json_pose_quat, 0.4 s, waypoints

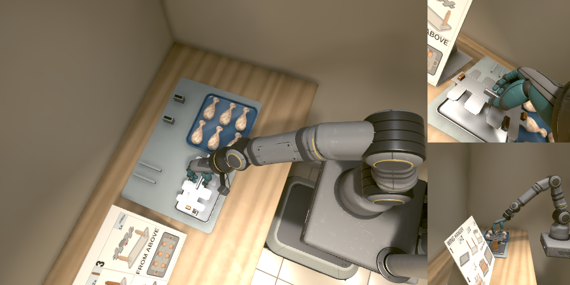R 506 139 117, 0 32 -95, 100 -5 -1, 16, tips 12 25 105, 18 53 105, 4 55 106. Base. Camera 329 283 964, 20 -30 -93, -93 -37 -8
{"arm": {"position": [0.506, 0.139, 0.117], "rotation": [0.115, -0.717, -0.679, -0.112], "gripper": 0.016, "thumb": [0.012, 0.025, 0.105], "index": [0.018, 0.053, 0.105], "middle": [0.004, 0.055, 0.106]}, "base": [0.000, 0.000, 0.000]}

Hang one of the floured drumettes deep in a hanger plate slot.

{"arm": {"position": [0.505, 0.129, 0.157], "gripper": 0.017, "thumb": [0.012, 0.024, 0.105], "middle": [0.004, 0.054, 0.105]}}
